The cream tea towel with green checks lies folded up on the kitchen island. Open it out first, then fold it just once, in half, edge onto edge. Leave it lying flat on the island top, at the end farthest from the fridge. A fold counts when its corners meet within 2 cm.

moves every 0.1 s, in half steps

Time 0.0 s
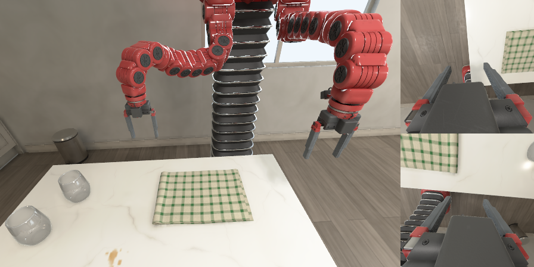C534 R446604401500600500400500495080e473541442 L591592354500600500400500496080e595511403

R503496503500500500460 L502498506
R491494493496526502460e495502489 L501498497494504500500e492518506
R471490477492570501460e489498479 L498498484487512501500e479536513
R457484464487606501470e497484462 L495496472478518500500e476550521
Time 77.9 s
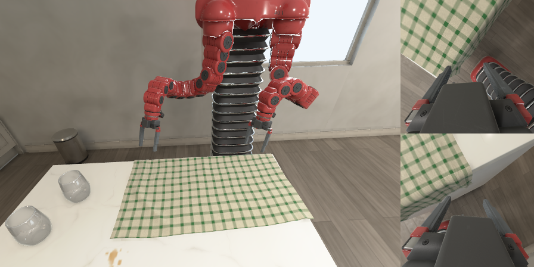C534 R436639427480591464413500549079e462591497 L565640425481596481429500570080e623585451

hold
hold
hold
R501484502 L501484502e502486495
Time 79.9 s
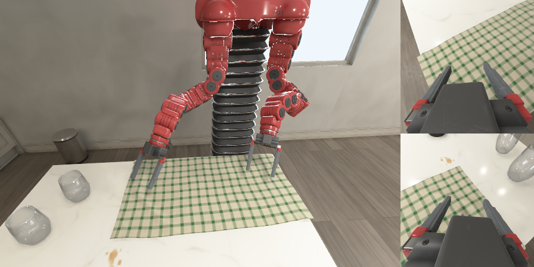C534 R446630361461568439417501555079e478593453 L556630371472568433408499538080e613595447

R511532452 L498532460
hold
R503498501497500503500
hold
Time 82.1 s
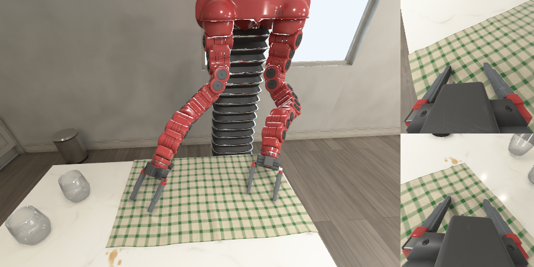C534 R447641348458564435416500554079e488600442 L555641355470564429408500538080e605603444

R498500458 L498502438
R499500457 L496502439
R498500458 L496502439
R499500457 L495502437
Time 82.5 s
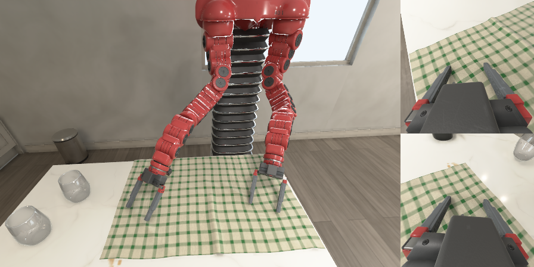C534 R446641341458563435416500554079e493597433 L554641344470564429408500538080e598601438

R498498458 L496502439
R499500457 L496502439
R499500457 L498502438500498500500
R497498460500502500500 L496502439
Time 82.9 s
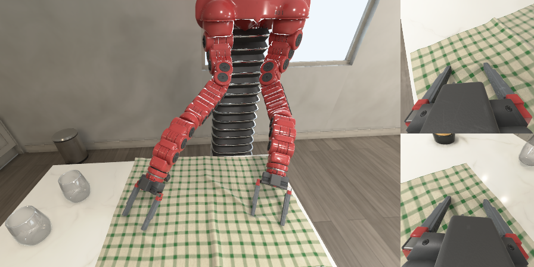C534 R446641333458563435416500554079e497591422 L554641333471564429408500538080e589596431

R498500458 L495502441
R500500459 L496502443
R505498470 L496502458
hold
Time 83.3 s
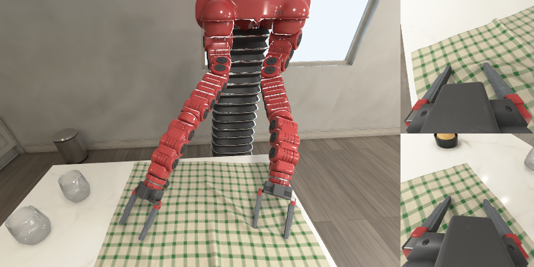C534 R446641326458563435416500554079e497580412 L553641323471563428407500538080e582588421

R499498498
hold
L503502501
R498496505500500500490 L503498501502500499490
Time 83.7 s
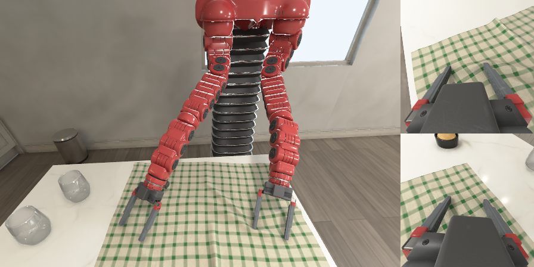C534 R446641326458563435416500554079e497580411 L553641323471563428407500538080e581587421

R498474510502500499490e505484502 L503478507502500499490
R496448521502500499490e515474509 L502452516502500499490
R491432545504500498462e516482534 L508432540506498498490
R487430573507498495500e497504562 L515428567511494495462
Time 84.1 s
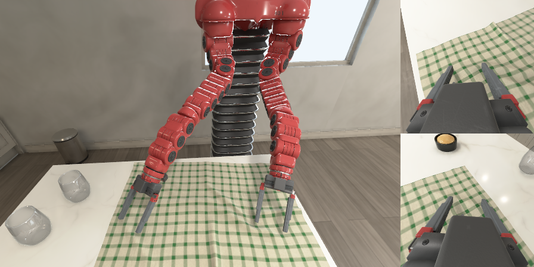C534 R445634330459565436416500554069e499577414 L553634327472566430407500537070e583587424

R478434594508494494500e468518585 L521436593520492492500
R474444608512488493500e439514599 L526448610528490490500
R473456613514484492500e415510607 L529462618532488489500
R476466610516484491500e401506606 L530472615530488490500
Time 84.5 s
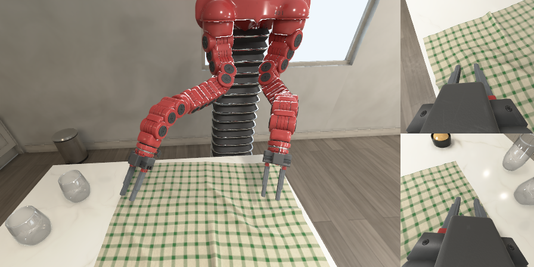C534 R439624348465571438413500549032e490580431 L557626346480577440405500531032e591584431

R480478608516484491500e394508600 L531482611530488490500e543484510
R481492610518484490500e397512595 L531490611529488492500e537492506
R478500615518482490500e404518592 L532496614527486493500e536496504
R477504618516480491500 L532500614526484496500
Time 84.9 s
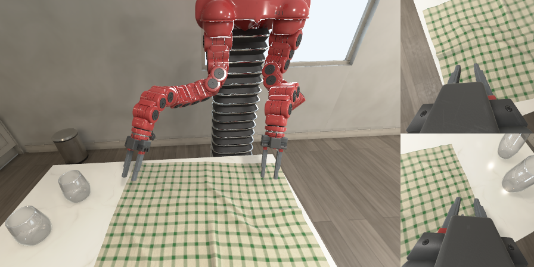C534 R436623367474578443408499540032e472582449 L562624366489586451403501524032e599582434

R475504617516480491500 L530502613526482496500
R474508615516478491500 L529508611524480496500
R475514612517478493500 L529516611524480496500
R477524611517476493500 L528526610523478497500
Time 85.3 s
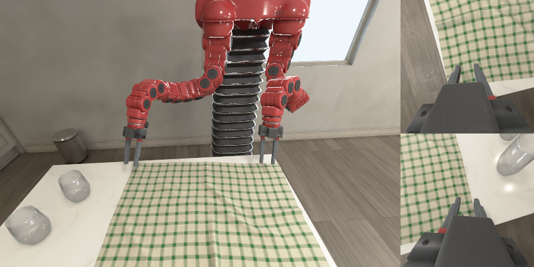C534 R431626386485584449404499528032e461582464 L566626385496593462401500512032e605582437

R478530604516478496500 L529532605521478498500
R486524575511484495500 L520524574
L509512537509492501500
Re495514493 L503502512
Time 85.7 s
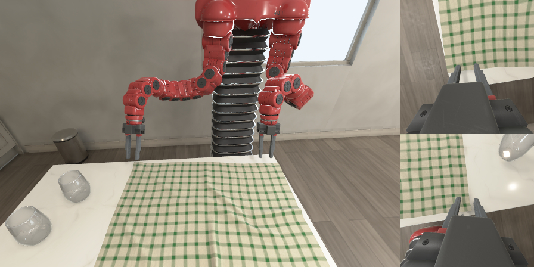C534 R428630398491587452402500519032e457583473 L569630397499595469400500504032e611580440

Re498514490
hold
hold
hold
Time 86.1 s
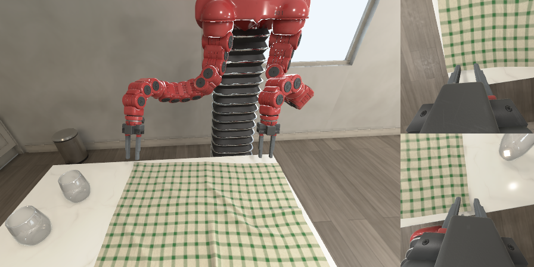C534 R428630397491588453402500519032e456584472 L569630397499595470400500504032e610579440

R516514502501492502500 L523514497
R529530501501486502500 L540532492498498501500e527528513
R533544501500482500500 L548546491498496501500
R529546503498484501500 L543550495
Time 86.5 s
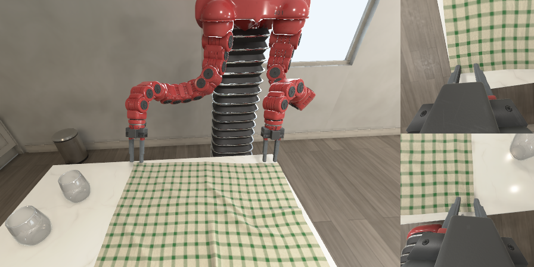C534 R432635397494588452401500512032e458587473 L575636396499595469400500502032e614583442

R519542503 L527542497e513538516
R510530502 L513530499e502534510
R503514501 L503516501
hold
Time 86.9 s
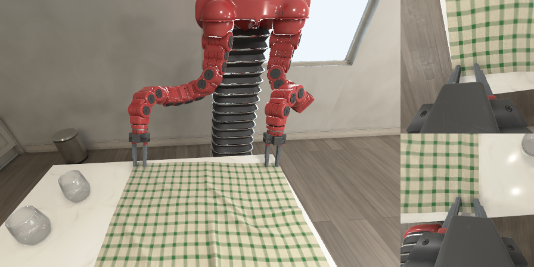C534 R434641397496587452400500509032e459592474 L577642395499595469400500502032e616588444

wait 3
R503498501
hold
R504498500
hold
hold
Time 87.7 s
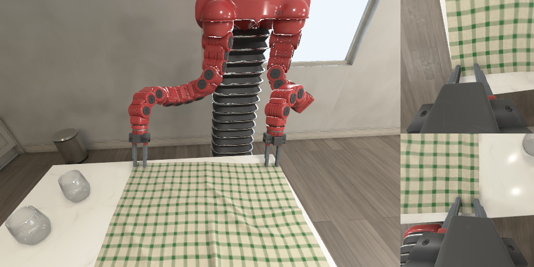C534 R434641397495587452400500509032e459592474 L577642395499595469400500502032e616589444

hold
R501498502
R501500502 L502500504
L502504504
R503500501 L502506504
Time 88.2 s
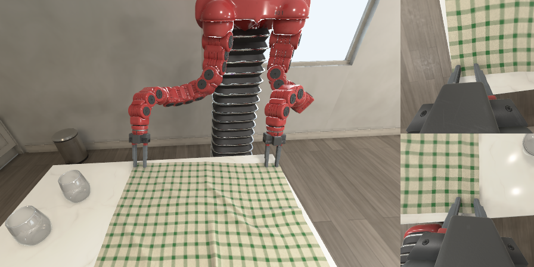C534 R434642397496587452400500509032e459592474 L577642395499595469400500502032e616589444

R503500501 L501506502
R503502501 L502506504
hold
L503506501500500500500
R503502501
hold
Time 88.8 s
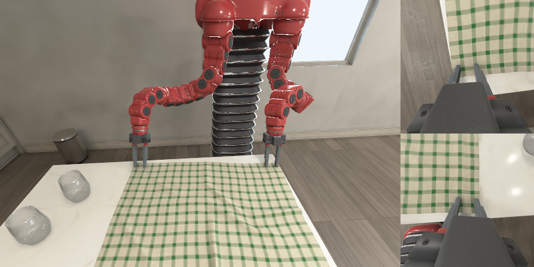C534 R434642397495587451400499509032e460592474 L577642395499595468400500502032e616589444

hold
hold
R503504501
L501504502
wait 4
L501504502501500502500
hold
hold
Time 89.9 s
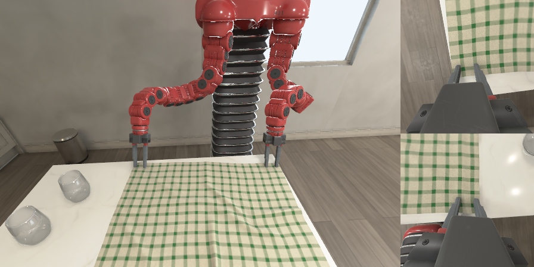C534 R434642397495587451400499509032e460592474 L577642395499595469400499502032e616589444

L501506502
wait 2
R504502500502498499495 L499506503500500500495
R507504501 L496504502
R511504500 L493504503
R512504502500500500495 L492504501501500502495
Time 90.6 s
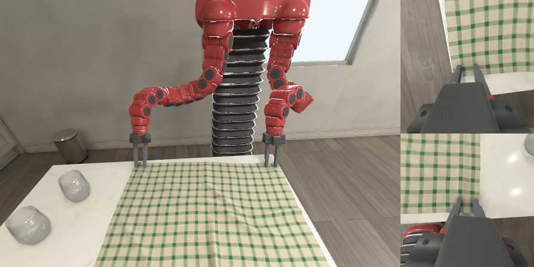C534 R435642397496587452400499508027e460592473 L576642395499595468400499502027e616589444

R513504501500500500495 L490504502
R513504501500500500495 L488506503503500501495
R513504501502500499495 L488506503
R513504501502500499495 L488504503500500500495
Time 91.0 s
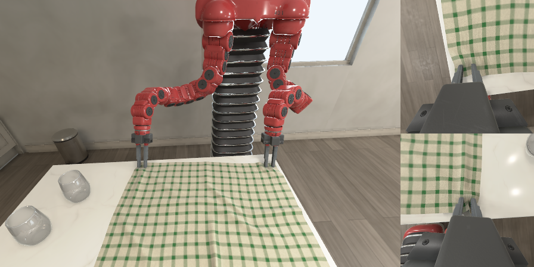C534 R436642397495587451400499508017e460593474 L574642395499595469400499502019e614589444

R512504502501500497495
R508504503501500497495 L494504502500500500495
R503506503499500498497 L499506503
R502506504500500500497 L499506503501500502497
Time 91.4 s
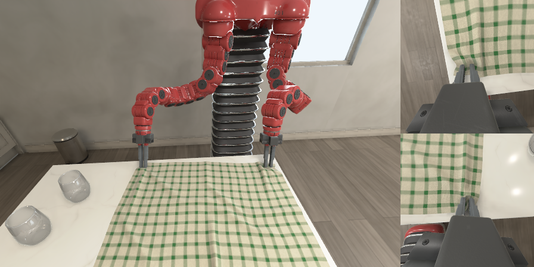C534 R438642397496587451400500508008e461593474 L573642395499595469400499501012e613589444

hold
R502506504502500499497 L499504503500500500497
hold
L499504503500500500497
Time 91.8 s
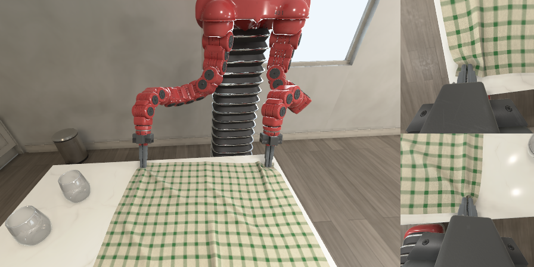C534 R438642397495587451400499508002e461593474 L573642395499595468400499501002e613590444

hold
L501506502
R502506504502502499505
hold
